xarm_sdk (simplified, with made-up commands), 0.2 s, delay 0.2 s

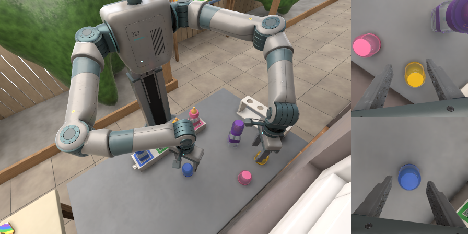R 610 -127 79, -1 0 -100, -87 -49 0, 67. L 739 159 93, -1 -1 -100, -78 62 0, 67. Base. Camera 863 -262 760, -59 27 -76, 52 85 -10
right.set_servo_cartesian([610.3, -127.3, 79.3, 179.7, 0.1, -60.6])
right.set_gripper_position(448)
left.set_servo_cartesian([738.6, 159.3, 92.8, 179.7, -0.7, -128.6])
left.set_gripper_position(443)
base.move(0.0, 0.0, 0.0)

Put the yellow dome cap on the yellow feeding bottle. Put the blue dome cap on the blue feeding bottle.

right.set_servo_cartesian([610.3, -127.5, 79.7, 179.8, 0.2, -60.6])
left.set_servo_cartesian([759.2, 198.0, 77.5, 180.0, -0.2, -116.9])
